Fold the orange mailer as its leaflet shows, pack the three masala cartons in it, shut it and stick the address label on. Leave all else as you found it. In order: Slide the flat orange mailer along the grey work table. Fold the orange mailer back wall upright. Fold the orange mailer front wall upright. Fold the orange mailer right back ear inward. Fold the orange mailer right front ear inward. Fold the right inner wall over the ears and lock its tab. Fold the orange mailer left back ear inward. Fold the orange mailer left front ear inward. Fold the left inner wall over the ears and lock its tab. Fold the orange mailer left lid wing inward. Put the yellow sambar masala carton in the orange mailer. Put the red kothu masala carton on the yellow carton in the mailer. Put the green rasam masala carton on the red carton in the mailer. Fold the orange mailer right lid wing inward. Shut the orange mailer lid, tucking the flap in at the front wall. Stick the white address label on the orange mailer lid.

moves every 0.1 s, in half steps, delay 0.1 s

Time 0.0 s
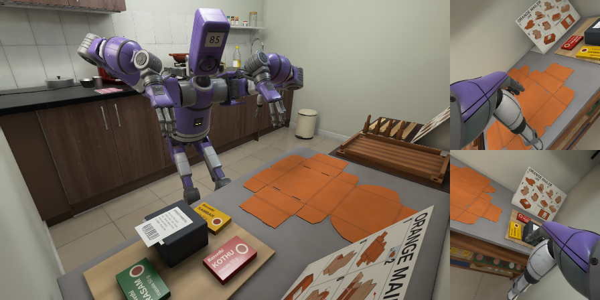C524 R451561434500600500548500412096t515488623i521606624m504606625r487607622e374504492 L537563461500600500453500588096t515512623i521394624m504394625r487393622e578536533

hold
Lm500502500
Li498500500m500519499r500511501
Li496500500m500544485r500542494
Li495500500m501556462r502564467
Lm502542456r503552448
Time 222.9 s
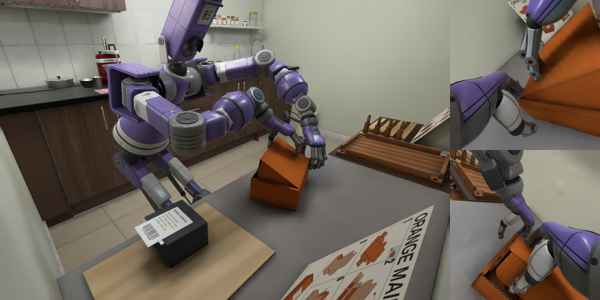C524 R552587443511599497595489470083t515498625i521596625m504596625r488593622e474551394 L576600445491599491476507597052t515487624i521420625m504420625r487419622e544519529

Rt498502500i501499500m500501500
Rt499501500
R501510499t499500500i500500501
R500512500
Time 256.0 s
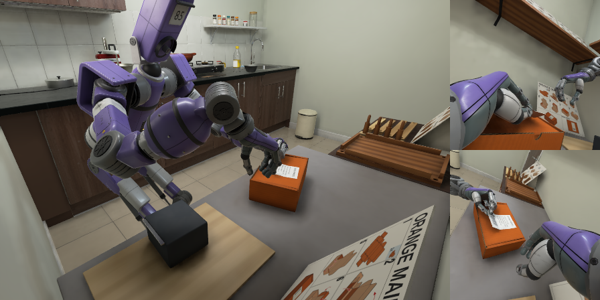C524 R520572384497600508595500531020t515529624i521565625m504565625r488566622e434558377 L540589432469523408429559538000t518458623i521449625m506455562r490457556e489596540

R527506527
R552514556
R563518567
R562516565 L500500500
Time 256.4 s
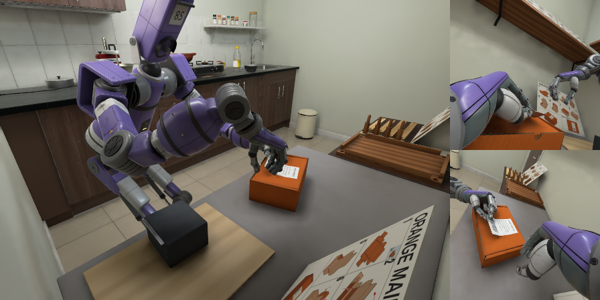C524 R527574391497600509595500531020t515529624i521565625m504565625r488566622e439559379 L540589432469523408429559538000t518458623i521449625m506455562r490457556e489596540

R562516565499498499500
R562518565
R562516565
R560516564500500500500
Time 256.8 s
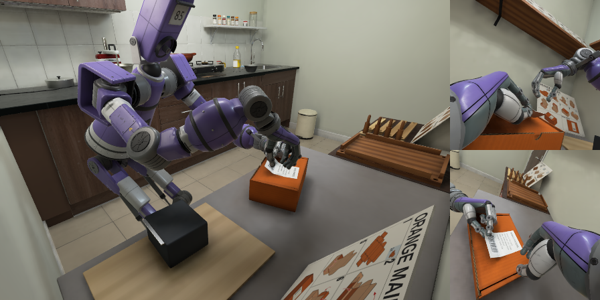C524 R542578407497600508595500532020t515529624i521565625m504565625r488566622e453559390 L540589432469523408429559538000t518458623i521449625m506455562r490457556e489597540

R562518565
R558520564e545488546
R527536544
R491552520
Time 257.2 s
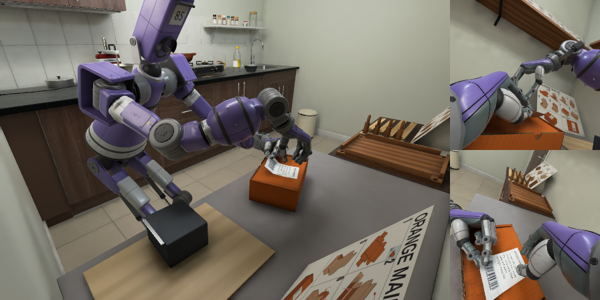C524 R552582419496600508595501532020t515529624i521565625m504565625r488566622e462557398 L540589432469523408429559538000t518458623i521449625m506455562r490457556e489597540

R482552507
R490534501
R496520501500498500500
R499512501
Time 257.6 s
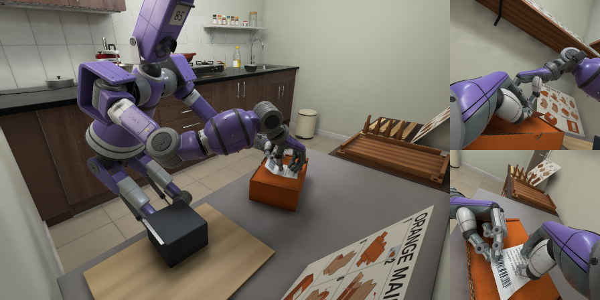C524 R550591421497600508595500533020t515529624i521565625m504565625r488566622e459564398 L540589432469523408429559538000t518458623i521449625m506455562r490457556e489597540

R499510501
Rt500505499i500498499
Rt500508498i500497499m500499500
Ri500497499
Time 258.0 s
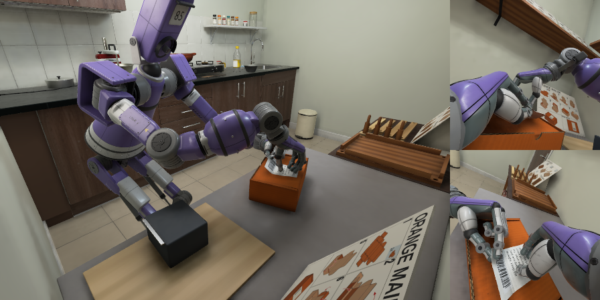C524 R550591421497600508594500533019t515530624i521564624m504564624r488566622e459564398 L540589432469523408429559538000t518458623i521449625m506455562r490457556e489597540

R499510499
R499512499i500499500
R497516500
R497518500t500500501
